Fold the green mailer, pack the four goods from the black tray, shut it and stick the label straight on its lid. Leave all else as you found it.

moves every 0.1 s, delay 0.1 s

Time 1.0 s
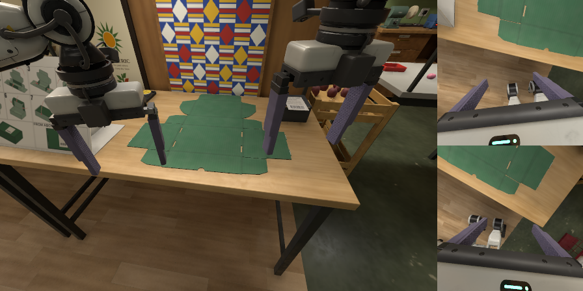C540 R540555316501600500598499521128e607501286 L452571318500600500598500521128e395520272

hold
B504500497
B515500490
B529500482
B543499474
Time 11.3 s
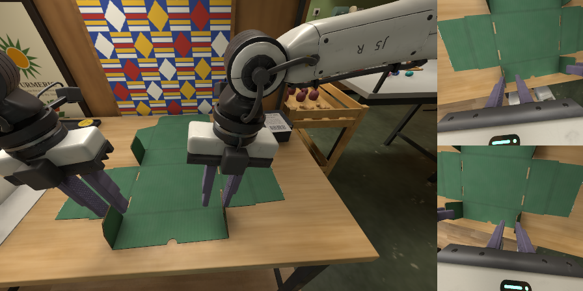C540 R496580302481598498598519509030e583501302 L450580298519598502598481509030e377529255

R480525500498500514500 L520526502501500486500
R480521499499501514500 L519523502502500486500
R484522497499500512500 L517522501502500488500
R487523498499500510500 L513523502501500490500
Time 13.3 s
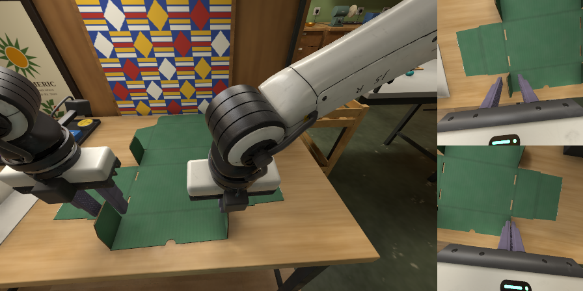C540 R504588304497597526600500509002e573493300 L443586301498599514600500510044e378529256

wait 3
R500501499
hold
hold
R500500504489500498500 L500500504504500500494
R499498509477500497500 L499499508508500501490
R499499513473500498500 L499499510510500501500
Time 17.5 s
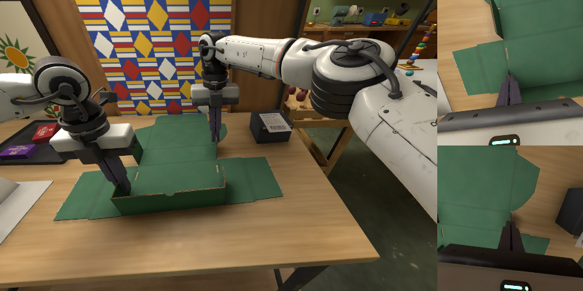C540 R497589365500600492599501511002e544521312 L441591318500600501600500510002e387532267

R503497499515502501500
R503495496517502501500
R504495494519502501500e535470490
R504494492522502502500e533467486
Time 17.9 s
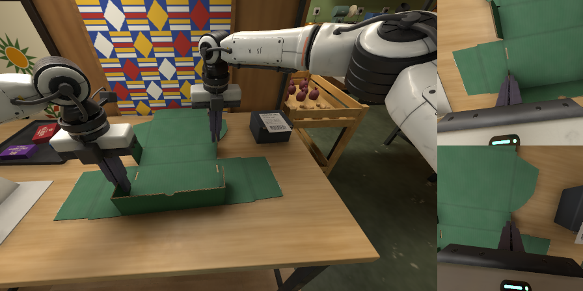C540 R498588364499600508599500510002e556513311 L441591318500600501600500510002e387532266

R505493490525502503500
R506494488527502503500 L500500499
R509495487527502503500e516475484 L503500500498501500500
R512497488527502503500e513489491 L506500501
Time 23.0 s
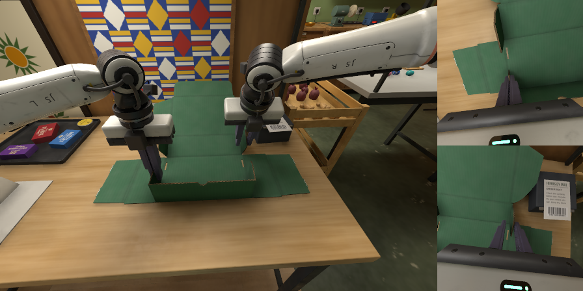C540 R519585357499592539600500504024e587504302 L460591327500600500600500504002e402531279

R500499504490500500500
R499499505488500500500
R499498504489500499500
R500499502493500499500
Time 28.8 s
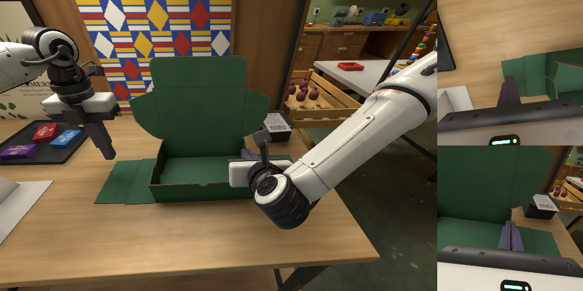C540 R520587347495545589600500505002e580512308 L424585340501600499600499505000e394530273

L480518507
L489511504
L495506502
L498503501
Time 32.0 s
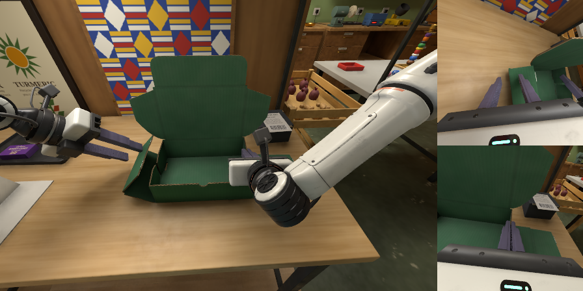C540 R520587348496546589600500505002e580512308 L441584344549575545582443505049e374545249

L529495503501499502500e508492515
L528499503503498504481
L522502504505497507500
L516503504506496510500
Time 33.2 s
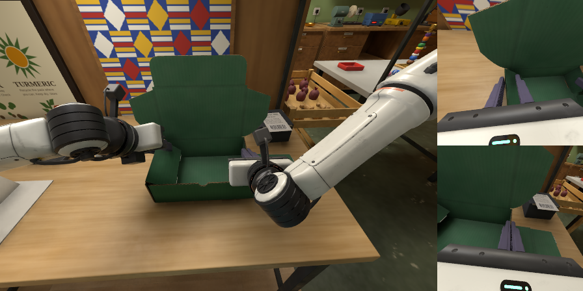C540 R520587348495546589600500505002e580511308 L460584348510571569598482505031e386538267

L499523503504499512500
L500523503503499510466
L497516502
L493509501
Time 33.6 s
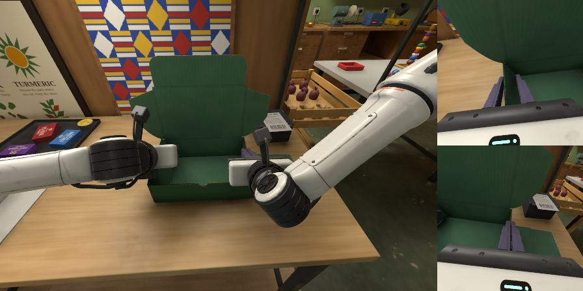C540 R520587348495546589600500505002e580511308 L461592348498566575600498505034e392541272

L491505501
L495503501499500501500
hold
hold
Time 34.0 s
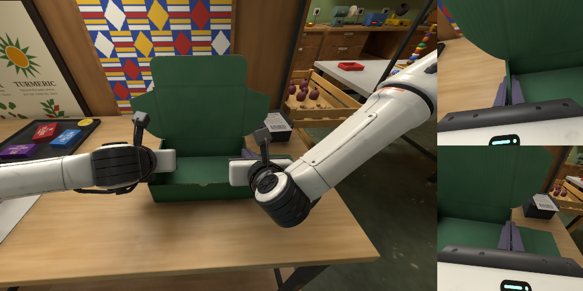C540 R520587347496546589600500505002e580511308 L459593348496566575600500505008e391542271

hold
L499504501500499500509
L499508501502499500500
L499512501504499500500
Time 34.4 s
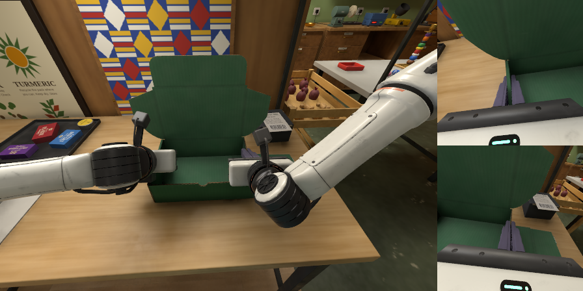C540 R520587347495546589600500505002e580511308 L459593348496566575600500505008e391542271

L499516502506500500500
L499519501507500500500
L499520500505500500500
L499522500506500501500
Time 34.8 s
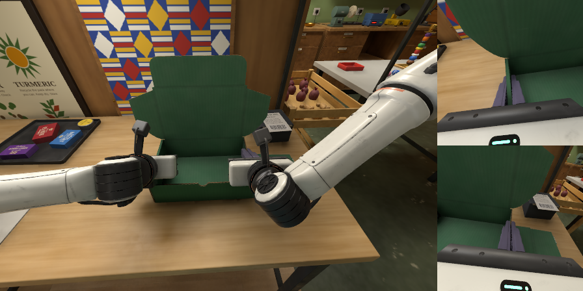C540 R520587348495546589600500505002e580512308 L458595349496562579600500505009e391544271

L499522500506500501500
hold
R500509498 L499521500506500500500
R500506499 L499520499
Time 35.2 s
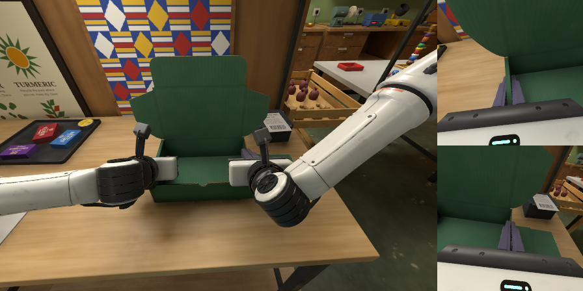C540 R520587348495546589600500505002e580512308 L458596349496561579600500505010e391545271

R500502500 L499513499502500500500
R499500500 L499507499499500500500
R500500500 L499504501501500500500
R499500500 L499503501
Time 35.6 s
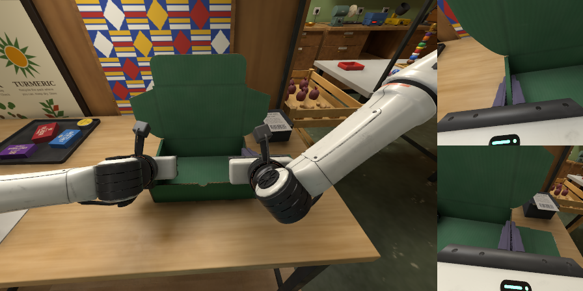C540 R520586347495548588600500505002e581510307 L459596348496563577600500505010e391544271

hold
hold
hold
R499501500500499500520
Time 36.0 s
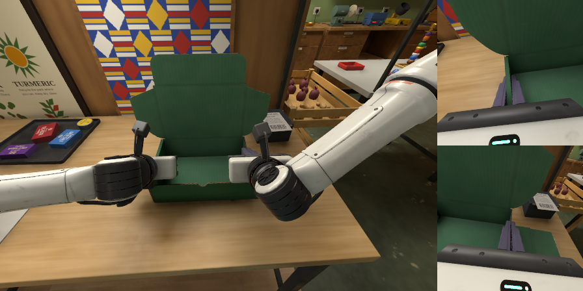C540 R520586347496549587600500505002e581510307 L459596348497563577600500505009e391544270

hold
hold
hold
hold
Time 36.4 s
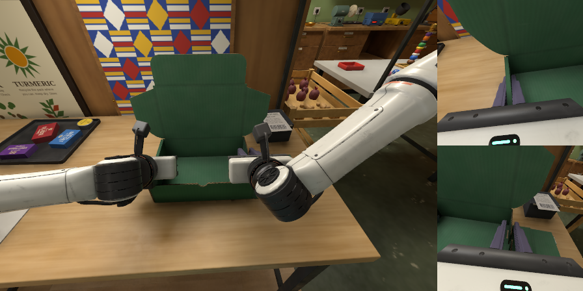C540 R520586347495549587600500506022e582510307 L459596348496563577600500505009e391544270

hold
R502493500496501500500
R504479499490501499500
R507473498485501499500
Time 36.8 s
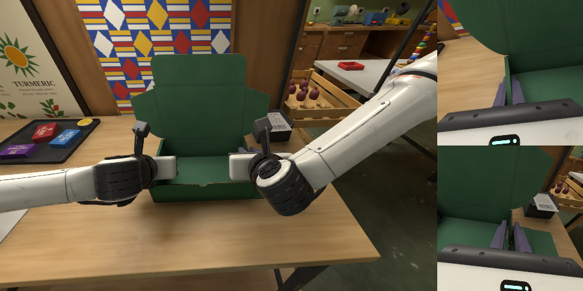C540 R520584347496553585600500505022e583509306 L459596348497563577600500505009e391544270

R512477498482501499500
R519486500479500499500
R527495501476500499500
R534503502475500499496e531506481
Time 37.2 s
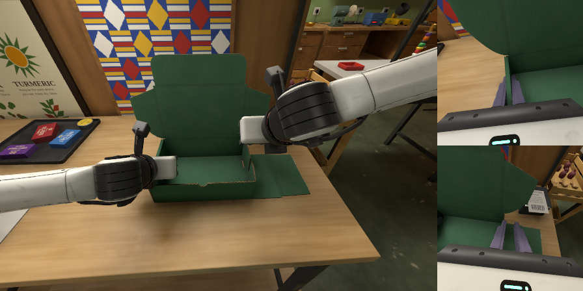C540 R527575347498575566600499504022e597500294 L459596348497563577600500505009e391544270

R538508503474500499500e525509486
R541513504475500499485
R543516504476499499500e515521499
R542520504477499499478e510524504
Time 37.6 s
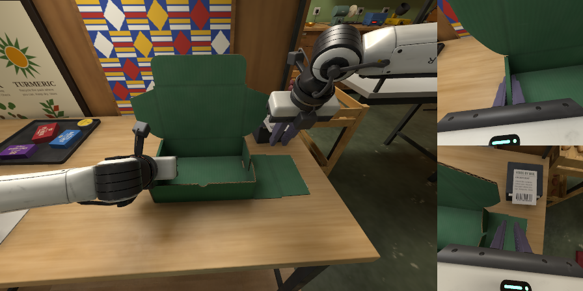C540 R544579348498594533600500504018e609505288 L459597348497563577600500505009e391544270

R540523505480500499500
R534524505485500498500
R526523504489500498500
R517519503493500499500
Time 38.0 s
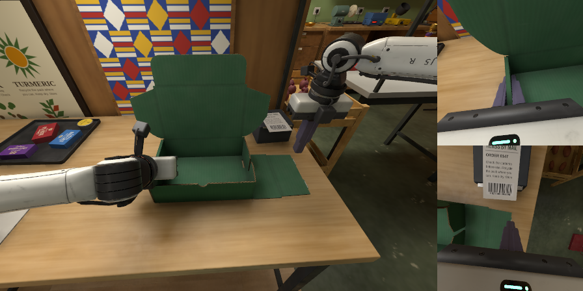C540 R561589350499600506600501504000e612514290 L459596348497563577600500505009e391544270

R510512502496500499500
R505505501498500499500
hold
hold
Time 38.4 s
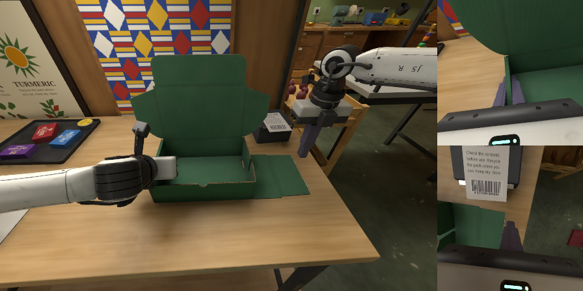C540 R565593350500600500600500505000e611516292 L459596348497563577600500505009e391544270

R502508500
R504515499e506512499
R504518499
R502516499
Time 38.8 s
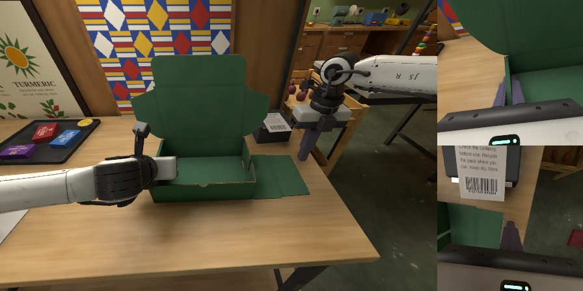C540 R566597350500600500600500504000e612519292 L459597348497563577600500505009e391545270

R495510499
R491503499
R488493499500500503500
R488482499501500505500
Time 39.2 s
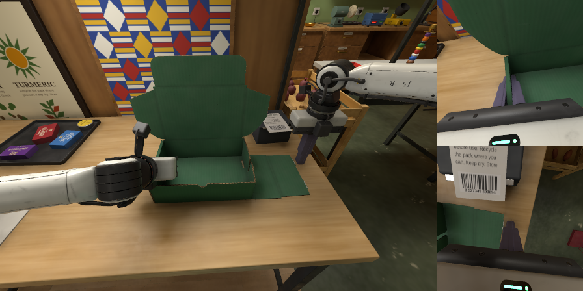C540 R564600350500600500600500505000e611521293 L459597348497563577600500505009e391545270

R491476500503500507500
R490477500504500509500
R489481500504501512500
R488485500505501514500
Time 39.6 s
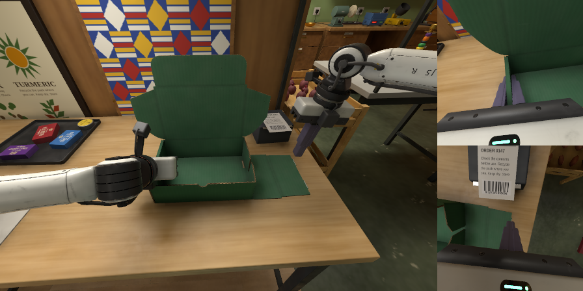C540 R559590350488599505599512505000e615520289 L459597348497563577600500505009e391544270

R486488500506501514500
R485490500505501514500
R484492500505502515500
R485496499505502515500
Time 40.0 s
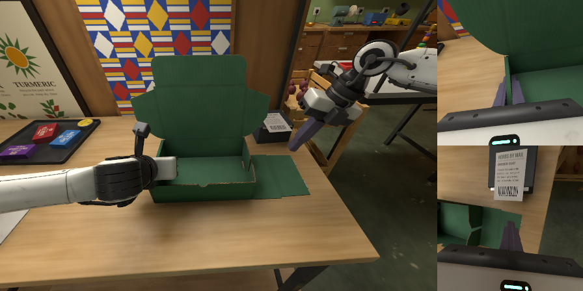C540 R553585349467594513595532505000e621524283 L459597348497563577600500505009e391544270

R485505499506503511500
R486516500507504507500
R490520500510505504500
R493516500512506504538
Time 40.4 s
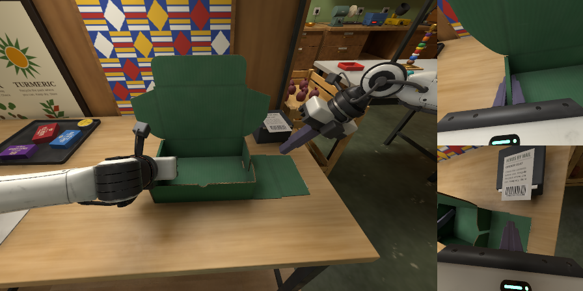C540 R547589349455586525589545504000e626529277 L459597348497563577600500505009e391544270

R492500499510506508500
R489485499506504511540
R483480500503502508540
R478483499501501505540
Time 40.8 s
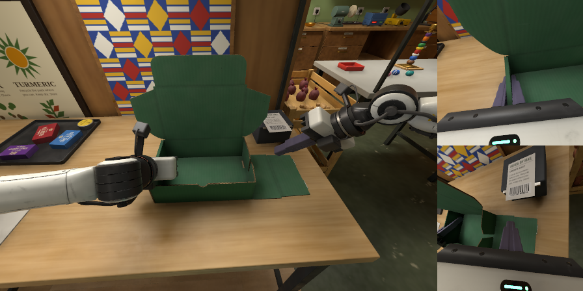C540 R543587349448576539583555504006e630533269 L459597348497563577600500505009e391545270

R474486499501500502533e493488512
R472490499500500500496e489485518
R471494500501501499500
R473499499503502497480
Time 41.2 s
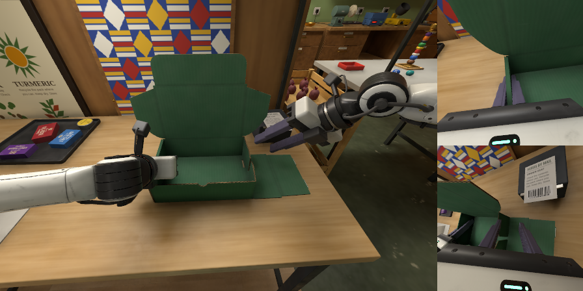C540 R531581348447575540582557504050e627528275 L459596348497563577600500505009e391544270

R478501500506503494500
R484501501508504491500
R489502502509504488500
R493504502510504486500
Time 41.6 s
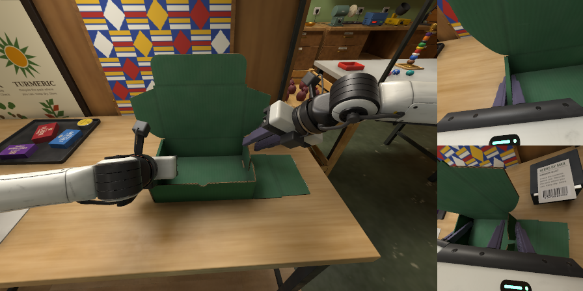C540 R522581348457575550588547505030e620523284 L459596348497563577600500505009e391544270

R496506502510504486500
R498507503510504486500
R499508503510503486500
R498510502509502486503
